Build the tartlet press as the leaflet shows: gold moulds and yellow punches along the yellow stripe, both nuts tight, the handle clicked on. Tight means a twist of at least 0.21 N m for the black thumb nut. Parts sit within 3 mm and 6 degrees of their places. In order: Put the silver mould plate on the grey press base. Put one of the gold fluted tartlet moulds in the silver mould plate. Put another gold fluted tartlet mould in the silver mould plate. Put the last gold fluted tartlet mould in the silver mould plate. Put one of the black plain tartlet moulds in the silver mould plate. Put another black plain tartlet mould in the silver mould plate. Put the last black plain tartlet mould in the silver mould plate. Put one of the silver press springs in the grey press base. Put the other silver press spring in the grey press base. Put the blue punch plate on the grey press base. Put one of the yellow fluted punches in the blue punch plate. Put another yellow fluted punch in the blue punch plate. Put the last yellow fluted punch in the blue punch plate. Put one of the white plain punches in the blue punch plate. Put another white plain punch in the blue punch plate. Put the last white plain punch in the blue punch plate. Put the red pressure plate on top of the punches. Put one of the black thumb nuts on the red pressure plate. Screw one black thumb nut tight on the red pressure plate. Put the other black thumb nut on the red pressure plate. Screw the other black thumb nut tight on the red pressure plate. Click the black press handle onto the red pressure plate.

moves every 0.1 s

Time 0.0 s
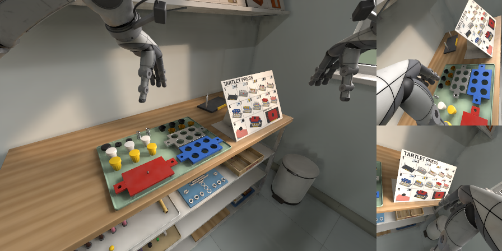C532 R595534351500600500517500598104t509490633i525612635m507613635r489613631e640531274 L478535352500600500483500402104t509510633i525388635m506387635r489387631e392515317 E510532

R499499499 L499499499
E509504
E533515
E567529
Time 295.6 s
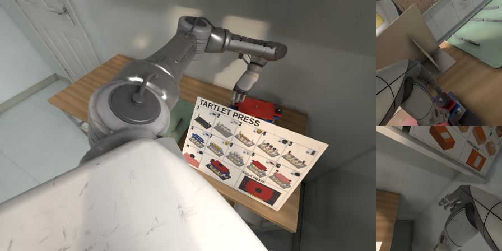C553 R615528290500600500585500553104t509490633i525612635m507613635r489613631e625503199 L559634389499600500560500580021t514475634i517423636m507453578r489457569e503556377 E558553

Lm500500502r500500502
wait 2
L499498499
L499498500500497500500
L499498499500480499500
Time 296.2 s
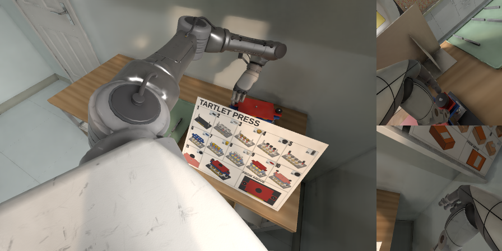C553 R615528290500600500585500553104t509490633i525612635m507613635r489613631e624503199 L559634389500600500556500583022t514476634i517423635m507453580r489457571e502556377 E558553

L499499498500462499500
L499499499500453500500
L499498499500450500500e468495507
L499498499500450499500
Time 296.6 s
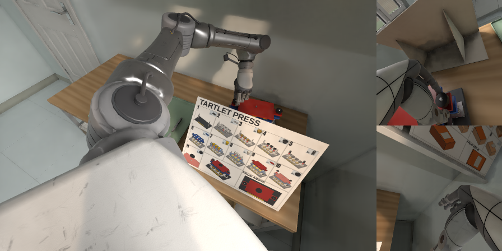C553 R615527290500600500585500553104t509490633i525612635m507613635r489613631e625502199 L560633389499600501492499600022t514476634i517423635m507453580r489457571e491554379 E558553

L499498499500450499500e457488504
Re501501502 L499498499500450499500
L499498498500450498500t501498500i500501500e459482501
L498499498500450498500t501494500i500505500
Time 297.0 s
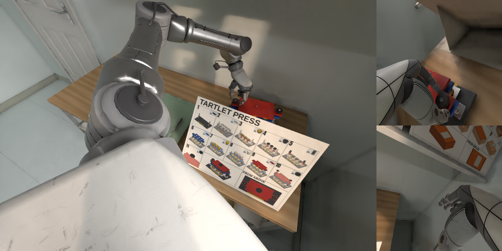C553 R616528290500600500585500553104t509490633i525612635m507613635r489613631e625503199 L560634389498600501434498575021t514475634i517423635m507453580r489457571e473548381 E558553

L499497499500454498500
L499498498500471498500t501495500i500505500
L500498497500492498500t500498500i500502500
L500499498500517499500t501490497i501510497m500500498r500500499e513508502
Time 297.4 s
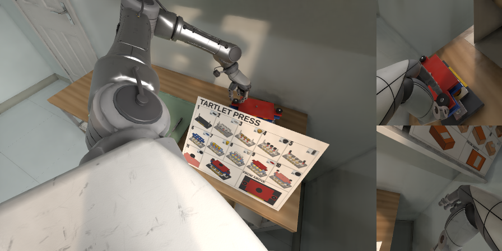C553 R616527290500600500585500553104t509490633i525612635m507613635r489613631e625503199 L560633390500600500409500542014t515470634i517428636m507453580r489457571e464542380 E558553

L500500499500537500500t502481494i503518494m500500496r500500497
L501499498500548500500t502478493i503522493
L500499498499551500500t502478493m500500497r500500497
L500498498499550500500t502478492i503522492m500500497r500500497e551519499
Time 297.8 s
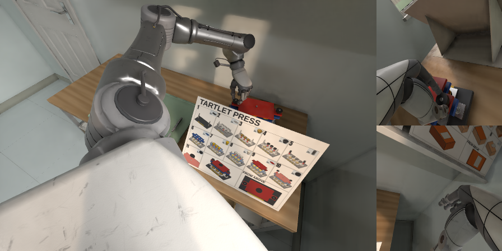C553 R616527290500600500585500553104t509490633i525612635m507613635r489613631e625503199 L559633389501600500458501591010t516467634i517429635m507453575r489457567e476550380 E558553

L500499498500550501500t502479493i503521493m500500497r500500497
L500499498501550501500t501482494i502519494m500500497r500500497
L499499498501550501500t501483495i502518494m500500497r500499497
L499499498501550501500t501484495i503517495m500500497r500499497e543506491
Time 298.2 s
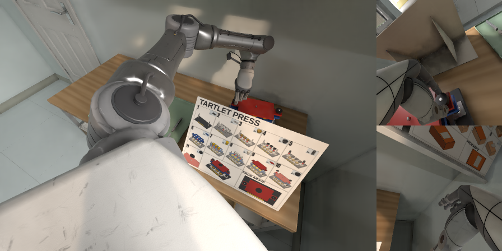C553 R615527290500600500585500553104t509490633i525612635m507613635r489613631e624503199 L559634389501600499528500596010t516468634i516429635m507453571r489456563e493555379 E558553

L500499498501547502500t500488497i502512497
L500499499501530502500t500496499i500504499m500500501r500501501
L499499499501512501500t500500499i499500500m500500502r500501502
Lt500501500i500499500
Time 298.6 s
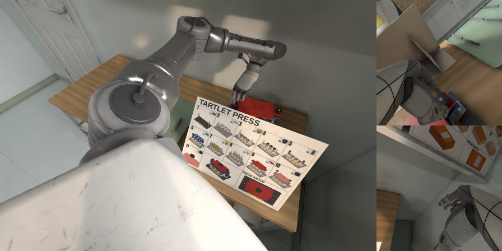C553 R615528290500600500585500553104t509490633i525612635m507613635r489613631e624503199 L559634390500600500560500580013t515469633i516428635m507453572r489457564e502556377 E558553

hold
Lt500501500
Lt500502500i500498500
Lt500504500i500496500
hold
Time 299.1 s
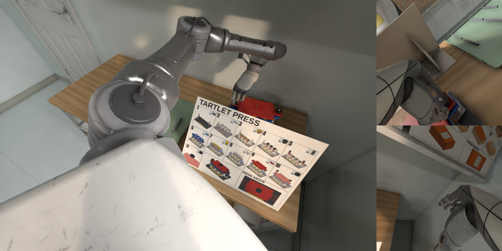C553 R615528290500600500585500553104t509490633i525612635m507613635r489613631e624503199 L559634390500600500560500580016t515472634i516425635m507453572r489457564e502556377 E558553

Lt500503500i500499500m500500504r500500503
L500498498500497500500t500502500m500500506r500500505
L500498498500480500500t500502500i500499500m500500506r500500505
L499499499500462500500i500499500m500500502r500500504
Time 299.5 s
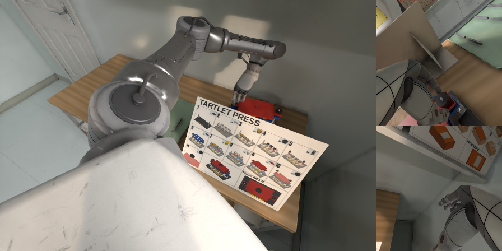C553 R615528290500600500585500553104t509490633i525612635m507613635r489613631e625503199 L560634389500600500556500583020t515474634i516423635m507453577r489457568e501556377 E558553

L498499500500453500500m500500502e472498506
L498498499500451499500
L499498498500450499500e460490506
L499498499500450499500
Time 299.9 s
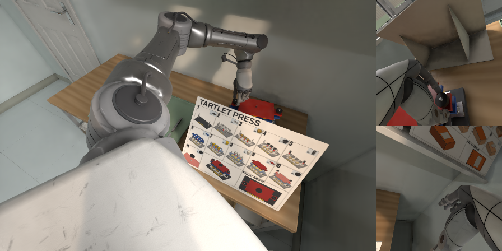C553 R615527290500600500585500553104t509490633i525612635m507613635r489613631e625503199 L559634389499600501492499600021t514475634i516422635m507453579r489457571e486553380 E558553

L499498499499450499500
L499498499499450498500i500501500m500500501e459483501
L499498499500450498500t501497501i500505500
L499498499501453499500
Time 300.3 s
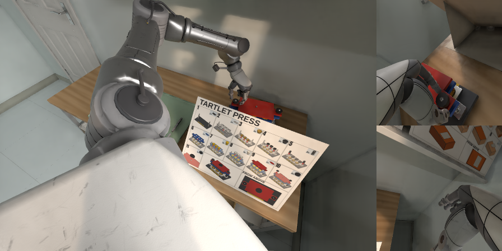C553 R616527290500600500585500553104t509490633i525612635m507613635r489613631e625503199 L560634390499600500428499569021t514475634i516423635m507454580r489457571e469545380 E558553

L499498497500470498500t501496500i500505500
L500498497500492498500t500498500i500502500
L500499499500518499500t501493499i501506499m500499499
L500500500500538500500t500499500i500501500m500499500e528520503
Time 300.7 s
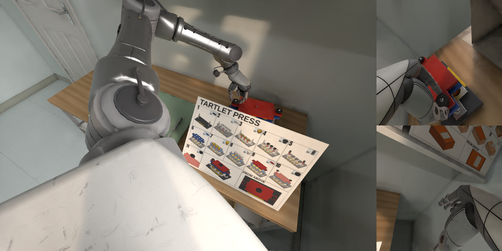C553 R616528291500600500585500553104t509490633i525612635m507613635r489613631e625503200 L560634390499600500413499550013t515470634i517428635m507453580r489457571e466544380 E558553

L500499498500547500500t500499500i500502500
L500498498500550500500t500491497i501511497m500500499r500500499
L500498498499550500500t502481494i503520493m500500496r500500497e551521499
L499498498500550501500t502479493i504523492
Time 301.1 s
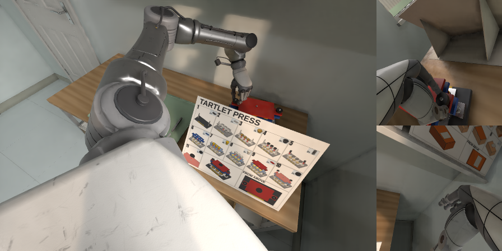C553 R616527290500600500585500553104t509490633i525612635m507613635r489613631e625502199 L560633390501600500457500590012t515469634i516428635m507453579r489457570e481551380 E558553

L499498498500550501500t501481494m500500497r500500497
L498498498501550502500t501483495i503519494m500500497r500500497e549510492
L498498498501550502500t500490498i501513497m500500497r500500497
L498498499501546501500t500494499i501508498
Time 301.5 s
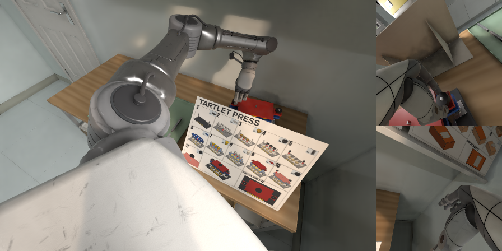C553 R615527290500600500585500553104t509490633i525612635m507613635r489613631e624503199 L559634389501600500528500596011t516468634i516429635m507453574r489457566e497556378 E558553

L498498499501529501500t500498499i501503499m500500501r500500501
L499498499501511501500t500499500i501500500m500500502r500500502
L499499500t500499500i501500500
Lt500500499i501500500
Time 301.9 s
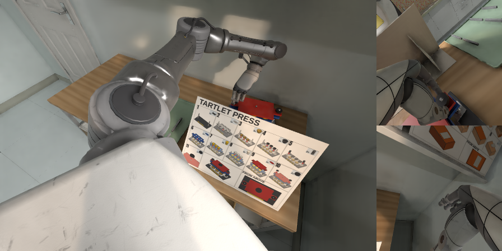C553 R615527290500600500585500553104t509490633i525612635m507613635r489613631e624503199 L559633389500600500560500580014t515470634i516427635m507453575r489457566e502556377 E558553

Lt500500499i500500499
L500499498t499502499i500499499
Lt499503500i500498500
L500498498500497500500
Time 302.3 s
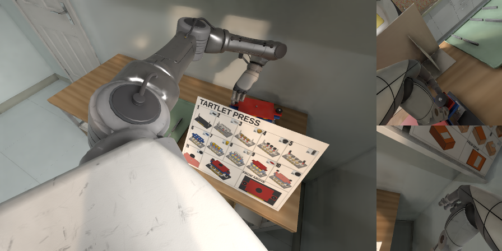C553 R615527290500600500585500553104t509490633i525612635m507613635r489613631e624503199 L559634390500600500560500580017t515472633i517425635m507453575r489457567e502557377 E558553

L500499498500480500500e497497501
L499499498500462500500t500502500m500500503r500500502
L498498499500452500500t500502501m499500504r500500503
L498498499500450499500i500499500r500500503
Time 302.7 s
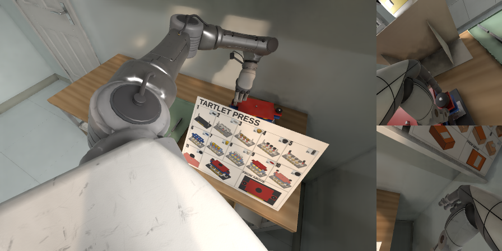C553 R615527290500600500585500553104t509490633i525612635m507613635r489613631e624503199 L559634389499600500519500598020t514475634i517424635m507453578r489457569e495555379 E558553

L499498499500450499500m500500502r500500502e460493506
L500498499500450499500i499499500r500500502
L500498499500450499500m500500501e457484503
L499498498500450498500t500498500i499501500
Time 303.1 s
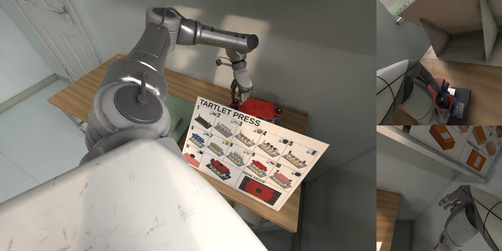C553 R615527290500600500585500553104t509490633i525612635m507613635r489613631e625503199 L560634390498600501450499586021t514475634i516423635m507453580r489457571e477550381 E558553

L499498499500450498500t501494500i500505500
L499498499500453498500
L500498498500470498500t501496500i500505500e485484498
L500498497500491498500t500497499
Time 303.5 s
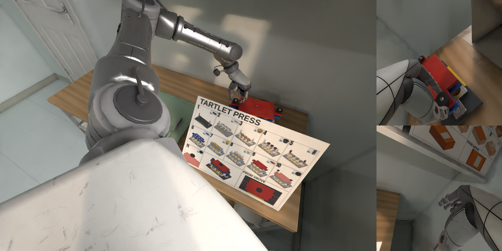C553 R616527290500600500585500553104t509490633i525612635m507613635r489613631e625503199 L560633390499600500409499542014t515470634i516427636m507453580r489457571e465542380 E558553

L500499498500517499500t501488497i502511497m500500498r500500498
L500500498500538500500t502479493i503519493m500500496r500500497
L501499498500548500500t502479493i503521493r500500497
L500498498500550500500t502478493i503521493m500500497r500500497e544521501
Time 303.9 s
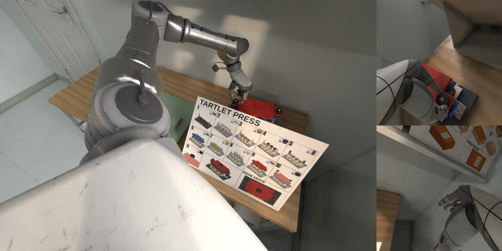C553 R616528290500600500585500553104t509490633i525612635m507613635r489613631e625503199 L560634390500600501435499576011t516468634i517430635m507453576r489457569e472548380 E558553

L500498498499550500500t502477492i503522492m500500497r500500497
L500498498500550501500t502477492i503523492m500500497r500500497
L500498498500550501500t502478493i503522493m500500497r500500497e552515494
L499499498500550501500t502480494i504520494m500500497r500499497
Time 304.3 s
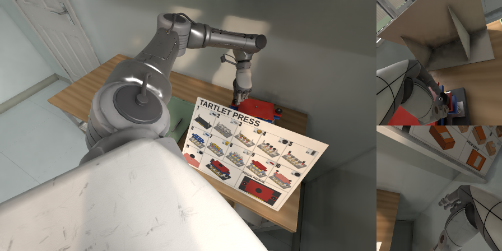C553 R615528290500600500585500553104t509490633i525612635m507613635r489613631e625503199 L559634389501600500501500600011t516468634i516429635m507453573r489457565e490555379 E558553

L499498498501550501500t501481494i503519494m500500497r500499497e543506491
L499498498501547501500t501486496i502514496
L499499499501530502500t500495499i500505499m500500501r500501501
L499498499501512501500t500501500i500499500m500500502r500501502
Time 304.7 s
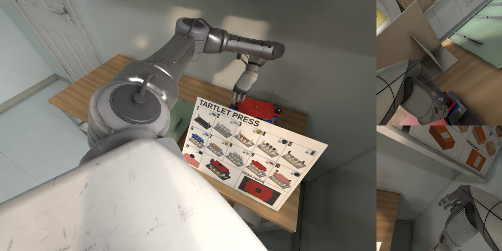C553 R615528290500600500585500553104t509490633i525612635m507613635r489613631e624503199 L559634389500600499558500581012t515469634i516429635m507453570r489456562e501557377 E558553

hold
L499499499
Lt500500499i500500499
Lt500502500i500498500
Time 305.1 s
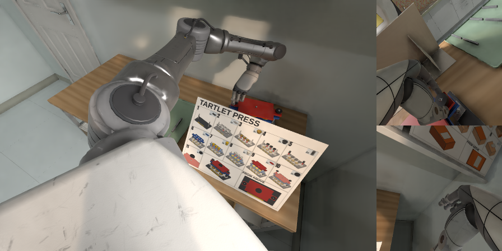C553 R615528290500600500585500553104t509490633i525612635m507613635r489613631e625503199 L559634390500600500560500580014t515470634i516427635m507453572r489457564e502557377 E558553

Lt499504500i500496500
hold
Lt499503500i500499500m500500503r500500503
Lm500500506r500500505
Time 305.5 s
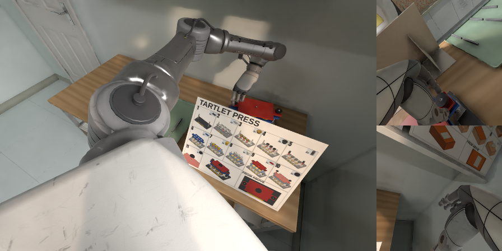C553 R615528290500600500585500553104t509490633i525612635m507613635r489613631e625503199 L559634390500600500560500580019t515473634i516423635m507453572r489457564e502557377 E558553

Lt499502500m500500506r500500505
Lm500500502r500500504
Li500499500m500500502
Lm500500502
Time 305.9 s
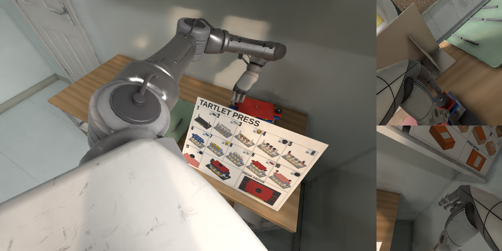C553 R615528290500600500585500553104t509490633i525612635m507613635r489613631e625503199 L559634390500600500560500580021t514476634i516423635m507453578r489457571e502557377 E558553

L500499498500497500500
L499499498500480500500
L499499499500462500500i500501500e482499504
L499498499500452500500
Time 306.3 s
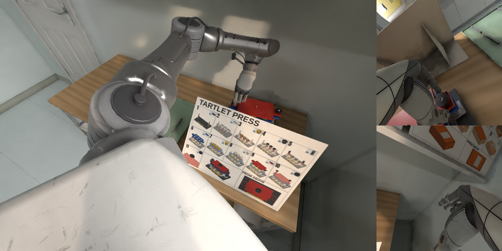C553 R615528290500600500585500553104t509490633i525612635m507613635r489613631e624503199 L559634389500600501527500596022t514476634i516422635m507453579r489457571e498556378 E558553

L498498499500450500500
L499498499500450499500e460491506
L499498499500449499500t500499500
L499497499499449499500t501496500i500504500
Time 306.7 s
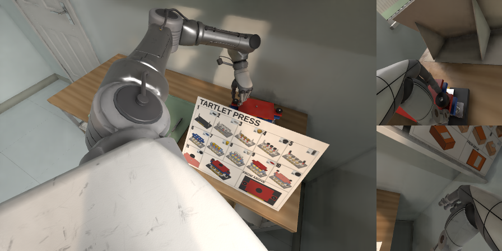C553 R615527290500600500585500553104t509490633i525612635m507613635r489613631e625503199 L560634389498600501456499590021t514475634i516423635m507453579r489457571e481552380 E558553

L499498498499453498500i500499500e461484501
L499498498500470498500t501497500
L499498498500491498500t500497500
L500499499500518499500
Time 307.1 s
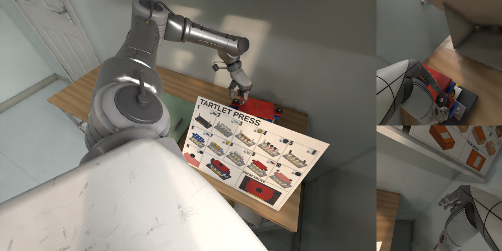C553 R616527290500600500585500553104t509490633i525612635m507613635r489613631e625503199 L560633390500600500431500572018t515471634i516422635m507453580r489457571e471547381 E558553

L501500499500538500500t500496499i501505499
L501500499500548500500t501488497i502514497m500500497r500499498e548520499
L500499498500550500500t502480494i503522495r500500497
L500497498500551501500t501480493i502520494m500500496r500500497e550512493
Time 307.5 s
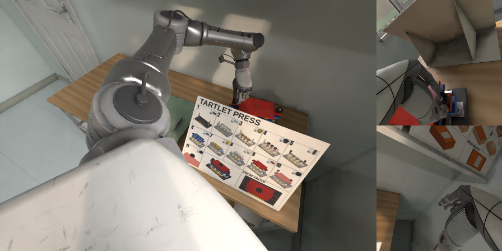C553 R616527290500600500585500553104t509490633i525612635m507613635r489613631e624503199 L559633389501600500491500600010t516467633i517429634m507453577r489456569e485553380 E558553

L499498498500551501500t501479493i502521494m500500497r500500497
L499498498501551501500t502478493i503521493m500500497r500500497
L500498498501547501500t501484495i503516495e537504491
L499498498501530502500t500494499i501505499m500500501r500500501
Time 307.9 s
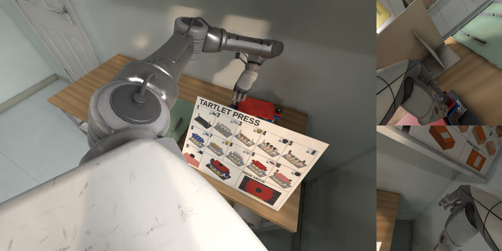C553 R615527290500600500585500553104t509490633i525612635m507613635r489613631e624503199 L559634389501600499556500583010t516467633i517429634m507453573r489457565e500556377 E558553

L499498499t500500499i499500500r500500502
Lt500500499i499499500
Lt500500499
Lt500501500i500499500
hold
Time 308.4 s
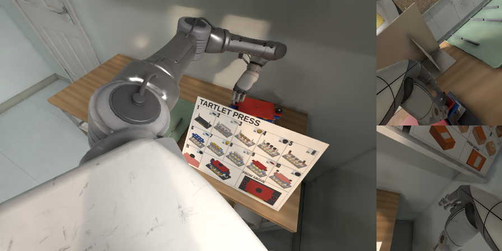C553 R615527290500600500585500553104t509490633i525612635m507613635r489613631e625503199 L559634390499600500559500581014t515470633i516426635m507453575r489456567e502556377 E558553

Lt500501500i501499499
L500498498500497500500i500499500
L499499498500481499500
L499499499500462499500t499503501m500500503r500500502
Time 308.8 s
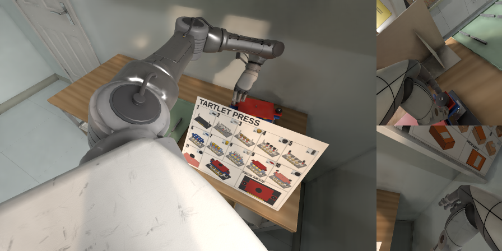C553 R615527290500600500585500553104t509490633i525612635m507613635r489613631e624503199 L559634389500600500544500590015t515470633i516425635m507453575r489456567e500556377 E558553

L498499499500452500500t499504501i500499500r500500503e471496506
L498498499500450500500t499504501r500500503
L499498498500450499500i500499500m499500502
L500498498500450499500t500499500m499500502r500500501e456488504
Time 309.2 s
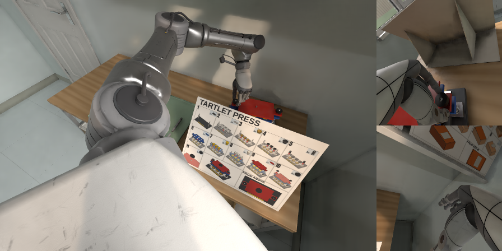C553 R615528290500600500585500553104t509490633i525612635m507613635r489613631e625503199 L560634389499600501474499596020t514475634i517424635m507453579r489457571e486554380 E558553

L500497499500449499500t501495500i500503500
L499497499499453498500m500500501
L499498498499470498500t501496500
L499499498500492498500t500501500i500503500
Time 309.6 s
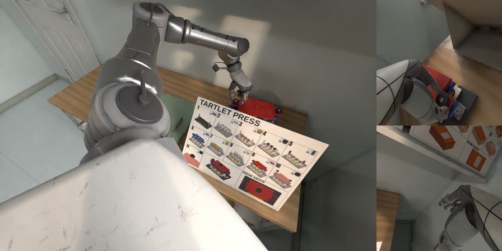C553 R616528290500600500585500553104t509490633i525612635m507613635r489613631e625503199 L560634389499600500428500570015t515471634i517426635m507453580r489457571e471548381 E558553

L500499499500518499500
L500499499500538500500i500503501e535514500
L501499498500548500500t500497500i500501500
L500499498500550500500t501489498i501509498m500500498r500500498
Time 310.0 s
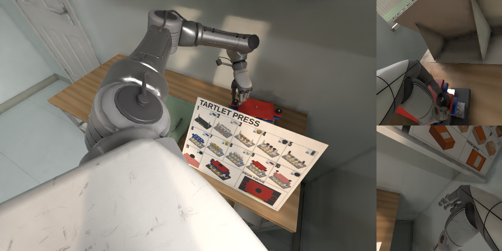C553 R616528290500600500585500553104t509490633i525612635m507613635r489613631e625503199 L560635389501600500474500597014t515470634i517427636m507453580r489457571e481553380 E558553

L499500498500550501500t502481494i503518494m500500496r500500497e551514494
L499498498501551501500t502478492i503522492r500500497
L499498498501551501500t502480493m500500497r500500497
L499498499501547502500t501483495i502517495m500500498e538506491
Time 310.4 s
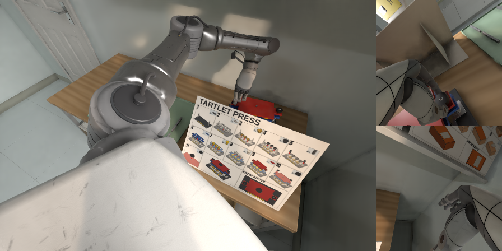C553 R615527290500600500585500553104t509490633i525612635m507613635r489613631e624502199 L559633389501600499544500590010t516467633i516429635m507453575r489456567e497556378 E558553

L499498499501530502500t500494499i501506499m500500501r500500501
Lt500501500i501500500
Li501500500
Lt500501500i501499500
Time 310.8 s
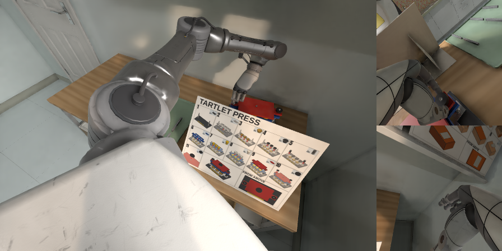C553 R615527290500600500585500553104t509490633i525612635m507613635r489613631e624502199 L559633390500600500560500580013t515469634i517427635m507453576r489456568e502556377 E558553

hold
Lt500503500i500498500
Li500498500
Lt500502500
Lt500502500m500500502r500500501
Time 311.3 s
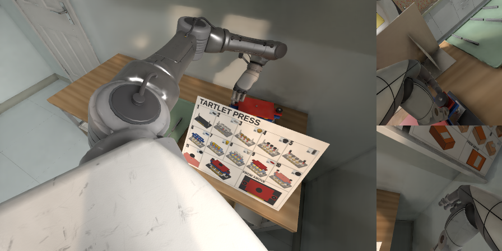C553 R615527290500600500585500553104t509490633i525612635m507613635r489613631e624503199 L559633390500600500559500580017t515472634i517425635m507453577r489456568e502556377 E558553

L499498498500497500500t499503500i499499500r500500502
L499498498500480500500i499499500m500500503r500500502
L499499498500462500500i499499500r500500502e483499504
L499499499500452499500t500501500
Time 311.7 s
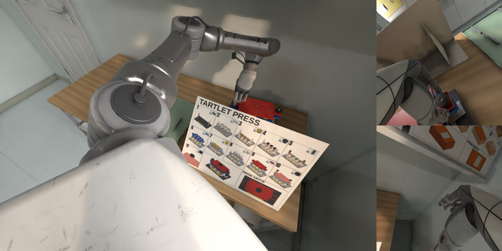C553 R615527290500600500585500553104t509490633i525612635m507613635r489613631e624503199 L559634389499600500527500596020t514475634i516423635m507453580r489457571e498556378 E558553

L499498499500450499500
L499498499500450499500e460492506
L499498499500450499500t500500501i500501500
L499498499500449499500t501497501i500505500
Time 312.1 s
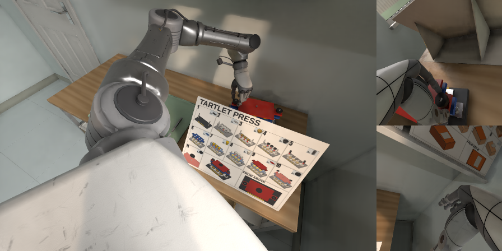C553 R615527290500600500585500553104t509490633i525612635m507613635r489613631e625503199 L559634389498600501465499594021t514475634i517423635m507453580r489457571e481552380 E558553

L500497499500452498500t501496500i499500500e460483501
L502498500500469497500t501495500
L504498503500491497500t500496499i497504499
L503500502499517499500t501490497i500512497m500500498r500500498
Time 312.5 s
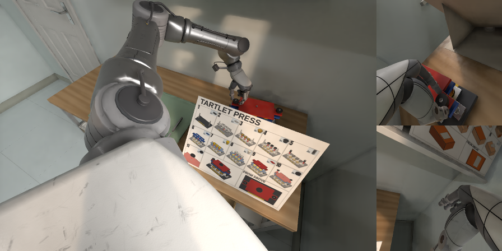C553 R616527291500600500585500553104t509490633i525612635m507613635r489613631e625503200 L560634390500600500431500573014t515470634i516425635m507453580r489457571e471547381 E558553

L501500499500537500500t502481494i503521494m500500496r500500497
L500499497500548500500t502477493i503522493r500500497e545517498
L500498497500550500500t502478493m500500497r500500497
L500498498500551500500t502478493i503521493m500500497r500500497
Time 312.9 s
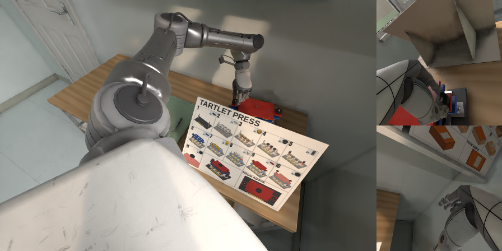C553 R616528290500600500585500553104t509490633i525612635m507613635r489613631e625503199 L560634389501600499491501600010t516468633i517429634m507453575r489456567e485554380 E558553

L500499498501550501500t502477492i503522493m500500497r500500497e548510492
L499499498501550501500t502477492m500500497r500499497
L499498498501547501500t501483495i502516495r500500498
L499498499501531501500t500494499i501506499m500500501r500500501
